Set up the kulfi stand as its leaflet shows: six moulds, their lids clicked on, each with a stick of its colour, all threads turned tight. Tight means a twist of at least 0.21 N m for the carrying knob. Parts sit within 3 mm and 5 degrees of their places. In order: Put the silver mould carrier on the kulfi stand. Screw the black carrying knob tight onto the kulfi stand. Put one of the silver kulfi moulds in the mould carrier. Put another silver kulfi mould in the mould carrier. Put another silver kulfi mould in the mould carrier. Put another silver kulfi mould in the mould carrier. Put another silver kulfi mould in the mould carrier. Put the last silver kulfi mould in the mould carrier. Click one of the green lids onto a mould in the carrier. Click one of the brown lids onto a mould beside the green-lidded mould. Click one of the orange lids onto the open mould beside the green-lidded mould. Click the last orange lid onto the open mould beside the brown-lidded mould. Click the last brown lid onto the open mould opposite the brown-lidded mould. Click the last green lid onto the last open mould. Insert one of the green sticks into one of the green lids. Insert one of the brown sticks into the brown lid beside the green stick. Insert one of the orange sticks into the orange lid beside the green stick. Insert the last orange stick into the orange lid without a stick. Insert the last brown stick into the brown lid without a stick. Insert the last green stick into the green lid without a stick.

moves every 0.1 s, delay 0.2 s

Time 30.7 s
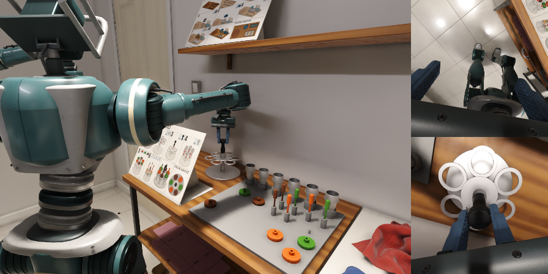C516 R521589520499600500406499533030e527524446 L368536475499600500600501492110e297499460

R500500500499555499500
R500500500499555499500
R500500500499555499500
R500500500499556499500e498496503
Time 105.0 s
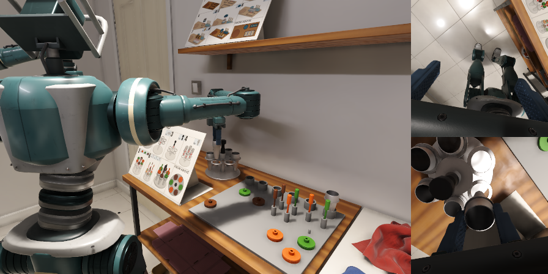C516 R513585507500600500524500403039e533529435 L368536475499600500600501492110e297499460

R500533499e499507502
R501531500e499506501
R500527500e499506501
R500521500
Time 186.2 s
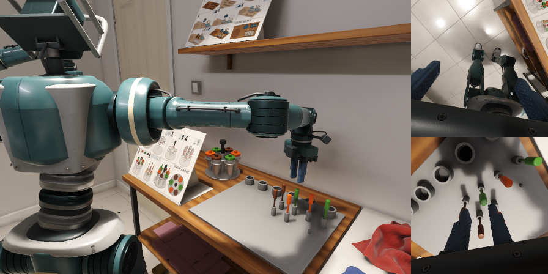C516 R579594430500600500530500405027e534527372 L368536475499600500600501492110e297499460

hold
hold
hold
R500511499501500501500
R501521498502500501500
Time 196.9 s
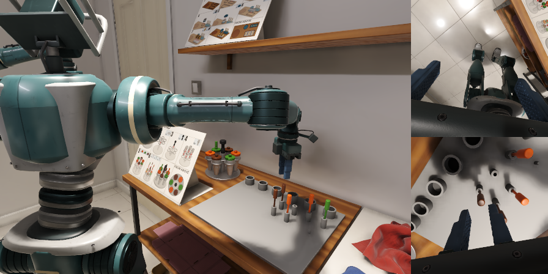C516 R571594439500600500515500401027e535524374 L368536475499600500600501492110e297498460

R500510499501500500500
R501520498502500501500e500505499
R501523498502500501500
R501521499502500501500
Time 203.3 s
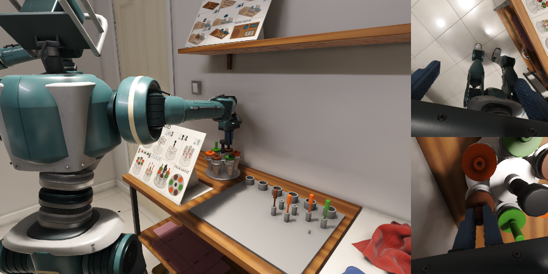C516 R529596534500600501425501434012e514537460 L368536475499600500600501492110e297498460

hold
hold
R500500499
hold
R500500499500500500515
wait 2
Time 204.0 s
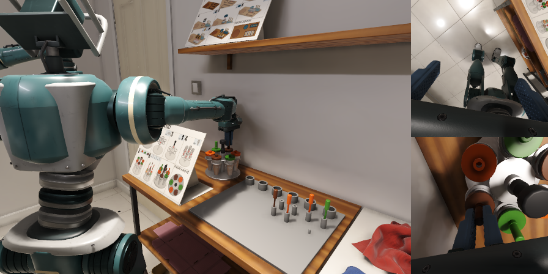C516 R529596534500600501425501434012e514537460 L368536475499600500600501492110e297498460

hold
hold
hold
hold
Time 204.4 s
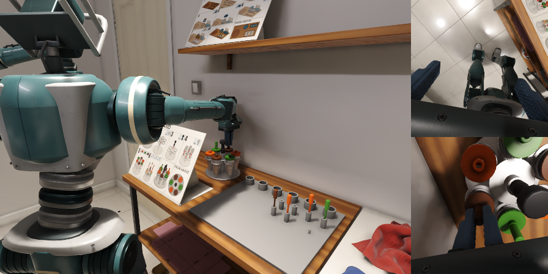C516 R529596534500600501425501434014e515537460 L368536475499600500600501492110e297498460

hold
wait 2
R500488500
R501477499
R506474492500499500500
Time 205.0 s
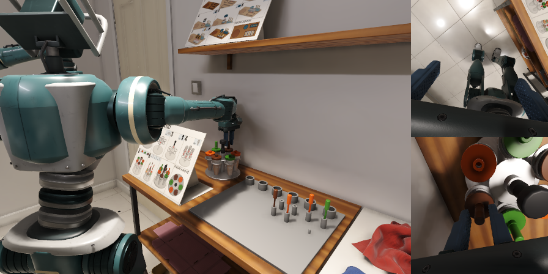C516 R529596534500600501425501434027e514537460 L368536475499600500600501492110e297498460

R512480482500497500500
R520487468500495500500
R525493456499494501500
R527497448499493501500
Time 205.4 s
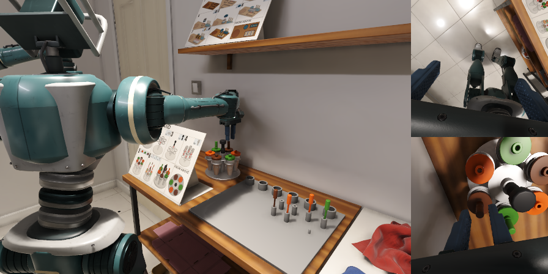C516 R532586530500600501426501432027e519534456 L368536475499600500600501492110e297498460

R526500447500493500500
R524502446500493500500
R523503446499493501500
R522504445499493501500
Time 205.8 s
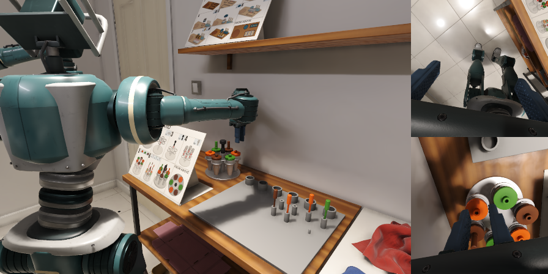C516 R542585510500600501433501426027e534533435 L368536475499600500600501492110e297498460

R521504445499492500500
R521504445499492500500
R520505444499493501500
R520505444500493501500
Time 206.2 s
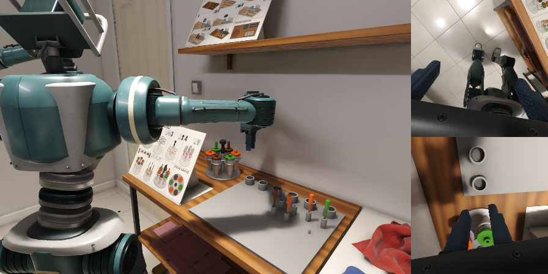C516 R550586487500600501441501419027e540531412 L368536475499600500600501492110e297498460

R519504444500493500500e498491450
R519503445499493500500e493490453
R518504446499493500500e491491457
R518505444499493500500e488490457
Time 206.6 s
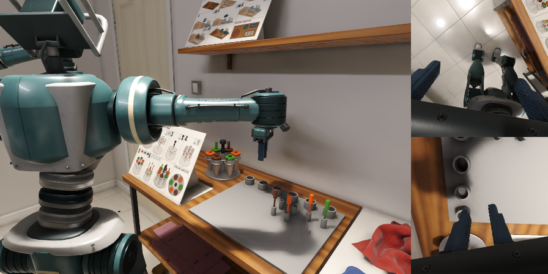C516 R558588463500600501451501413027e540526390 L368536475499600500600501492110e297498460

R518505445500493501500e486491460
R518506445500493501500e484491462
R516507448500493500500e484493467
R512507459500494500500e487498475
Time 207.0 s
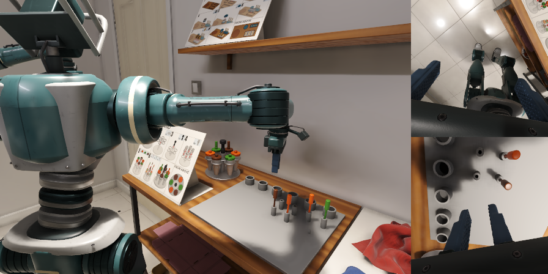C516 R564590439500600500460500408027e534522372 L368536475499600500600501492110e297498460

R509507472499496500500
R505505487
hold
R500500500
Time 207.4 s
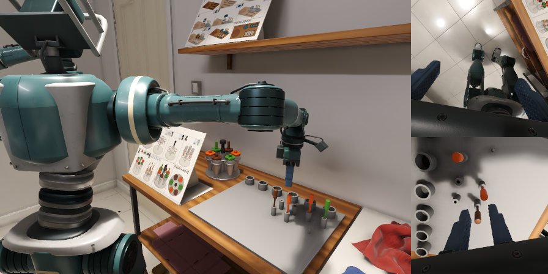C516 R569593421500600500468500405027e528521361 L368536474499600500600501492110e297498460

hold
R500502500
R501511499502500500500
R501520497
R500523497502500500500
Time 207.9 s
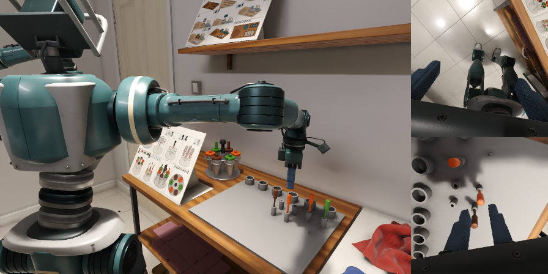C516 R569594420500600500468500405027e528520361 L368536475499600500600501492110e297498460

R500521499
R500519500501500500500
R500517500
R500510500
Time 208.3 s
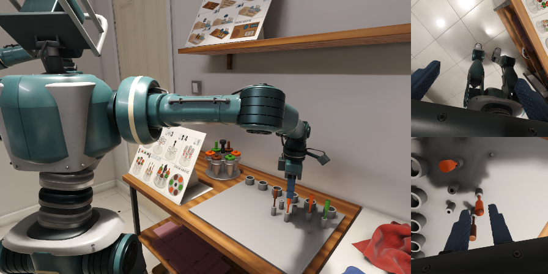C516 R570603419500600502468502405027e528522361 L368536475499600500600501492110e297498460

hold
R500500500
hold
R500500500500500500473
hold
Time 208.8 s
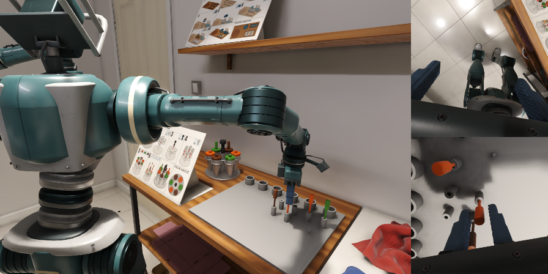C516 R570607419500600503468503405027e529522362 L368536475499600500600501492110e297498460

hold
hold
hold
hold
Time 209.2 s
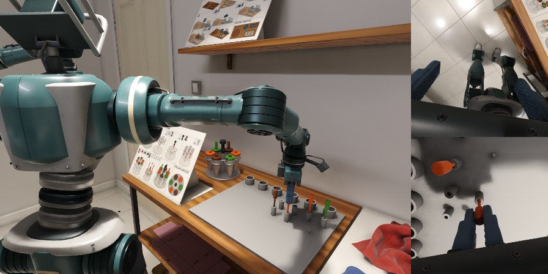C516 R570607419500600503468503405013e529522362 L368536475499600500600501492110e297498460

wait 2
R500487500e498501496
R500475500
R500471501
R499475504
R498479516
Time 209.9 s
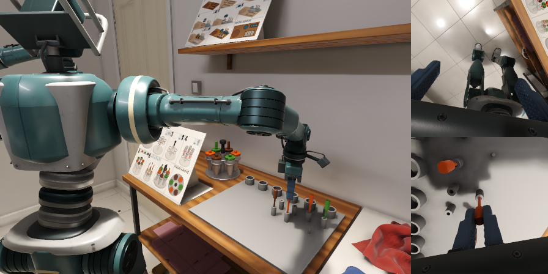C516 R570602419500600503468503405012e528522361 L368536475499600500600501492110e297498460

R495483530500498500500
R488485543499497500500e513504524
R482486550499497500500e515507530
R477487552500496500500e514509531
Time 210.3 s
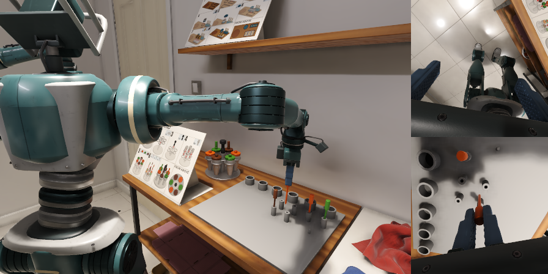C516 R569593426500600503469503405012e529520363 L368536474499600500600501492110e297498460

R474487551500496500500
R471488549500497500500
R469488548500497500500
R468489547500496500500
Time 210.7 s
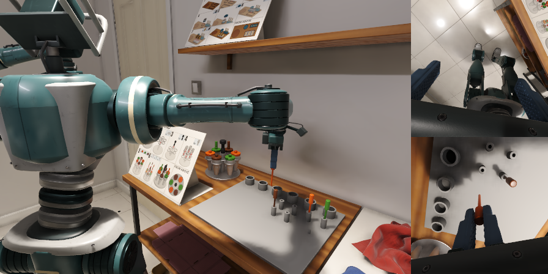C516 R561587447500600502474502403012e536524376 L368536475499600500600501492110e297498460

R467489547500496500500
R466489546500496500500
R465488546500496500500
R464489545500497500500
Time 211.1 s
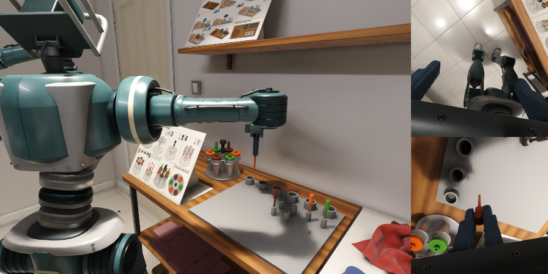C516 R548582468500600502479502402012e540527393 L368536475499600500600501492110e297498460

R463489544500497500500
R463489543500496500500
R462488543500496500500e488501549
R462489543500497500500
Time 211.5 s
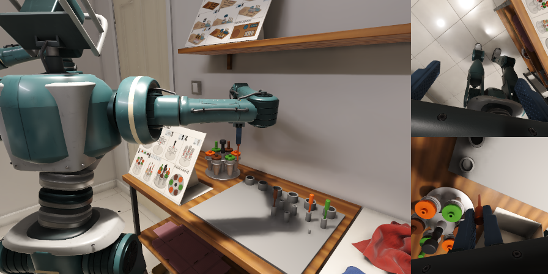C516 R533577488500600501484501401012e540530413 L368536475499600500600501492110e297498460

R462489543500497499500
R461491541500496500500
R463493539500496500500
R471496531
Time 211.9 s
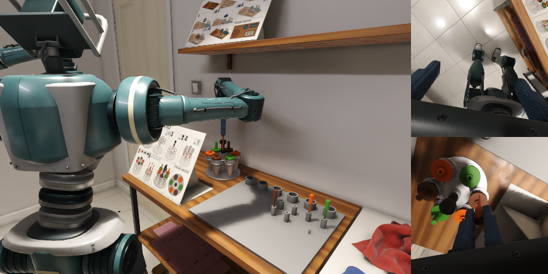C516 R518572506500600500489500401012e534531434 L368536475499600500600501492110e297498460

R480500521500498500500
R490501510
R497501503
hold
